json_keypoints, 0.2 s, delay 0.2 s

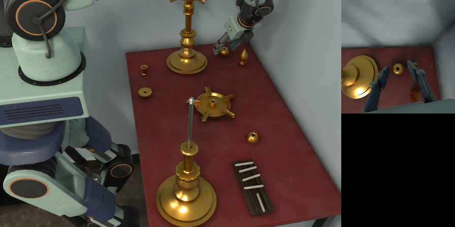R 568 345 759, -14 48 -87, 96 26 -1, 62. Base. Camera 193 -650 1466, 12 69 -71, 99 -17 0
{"arm": {"points": [584.2, 287.6, 862.8, 528.3, 334.0, 759.0, 607.0, 355.6, 758.4]}, "base": [0.0, 0.0, 0.000]}

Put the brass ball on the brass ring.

{"arm": {"points": [583.6, 286.7, 851.4, 528.0, 333.4, 747.5, 606.7, 354.9, 747.0]}, "base": [-0.1, -0.2, 0.000]}
